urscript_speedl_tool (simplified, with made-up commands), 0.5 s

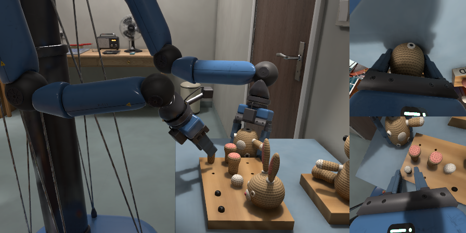R 84 335 679, 54 78 32, 50 0 -87, 34. L 218 381 774, -22 94 -26, 76 0 -65, 79. Base. Camera 1188, 0 34 94, 100 0 0

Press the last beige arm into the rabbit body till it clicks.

right: speedl(in_tool([0.000, 0.001, 0.042, 0.00, 0.00, 0.00]), a=5)
right: rq_move(255)
left: speedl(in_tool([0.000, 0.000, 0.000, 0.00, 0.00, 0.00]), a=5)
left: rq_move(67)
set_base([0.000, 0.000, 0.000])
